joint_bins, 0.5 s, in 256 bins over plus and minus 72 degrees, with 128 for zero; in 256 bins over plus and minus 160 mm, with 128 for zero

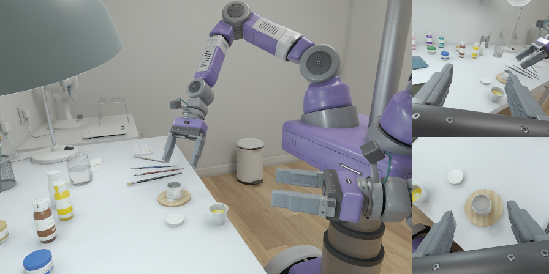R joints 46 42 30 120 23 3 80, 477 -188 845, 45 46 -77, 72 -69 1, 80. L joints 35 58 -10 144 104 91 -35, 359 138 897, 80 -60 0, -60 -80 -1, 80. Torso joints 208. Camera 619 515 1130, -29 -91 -29, -95 31 -3

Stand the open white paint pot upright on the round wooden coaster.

128 118 128 131 130 134 130 216 128 128 128 128 128 128 128 218 128
